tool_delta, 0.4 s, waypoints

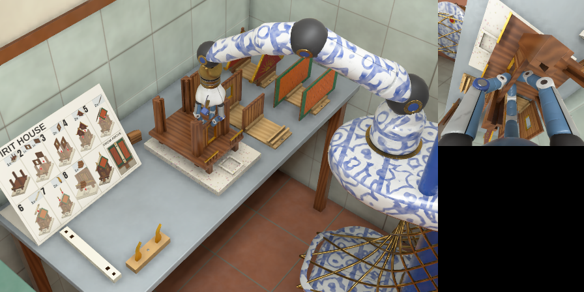R -25 1237 1336, 1 100 -2, -77 1 64, 12, tips 0 -8 147, 13 10 148, -13 10 148. Base. Camera 1408, 0 71 70, 100 0 0

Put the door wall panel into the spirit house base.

R500499501500500500504t500497500i503501500m498501500
